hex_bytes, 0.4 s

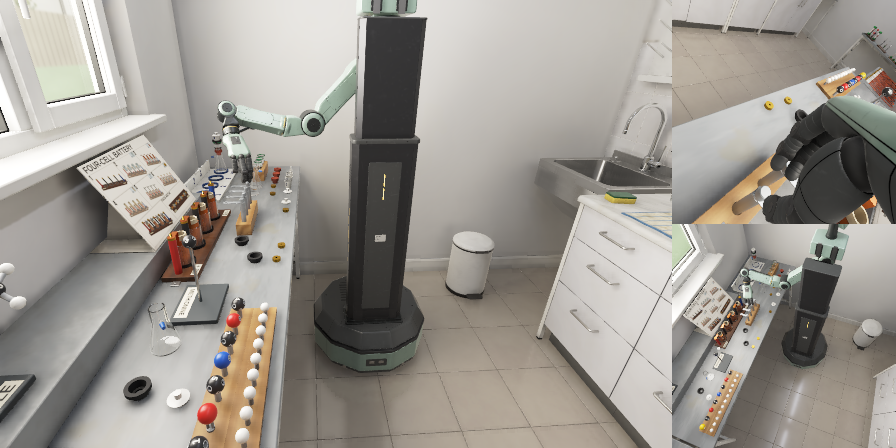R -357 445 1342, 0 100 0, 45 0 -90, 27, tips 19 33 148, 31 79 150, 8 79 150, -13 48 80. Base. Camera 627, 0 44 90, 100 -1 0

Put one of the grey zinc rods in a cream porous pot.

7FC7FD96C800802831C5D8008008008007ED8008007ED800800800800800800800
